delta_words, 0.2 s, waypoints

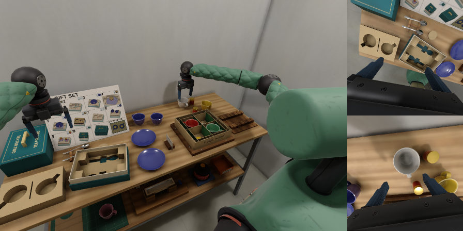R 98 631 1117, 0 100 -1, 83 1 55, 90. L -462 461 525, 0 100 0, 85 0 52, 110. Base. Camera 755, 1 59 81, 100 -2 0

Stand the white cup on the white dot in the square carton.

R left 5 down 9 away 33 cw 3 L up 1 away 1 tipaway 0 B500500500
